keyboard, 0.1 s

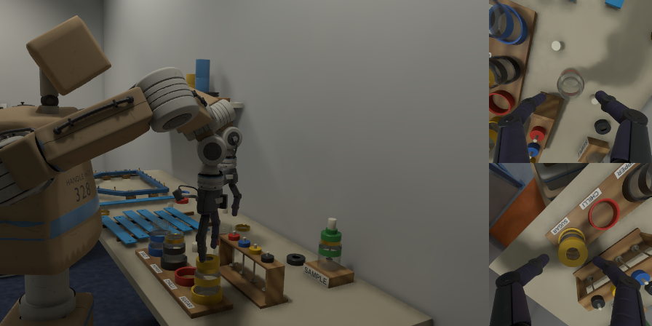R -67 389 1000, 0 100 0, 22 0 98, 68, tips 0 -42 146, 0 43 146. L -43 399 1305, 0 100 0, 61 0 80, 78, tips 0 48 146, 0 -47 146. Base. Camera 527, 1 18 98, 100 -4 0

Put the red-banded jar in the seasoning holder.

R> d4 r5 s7 q10 z4
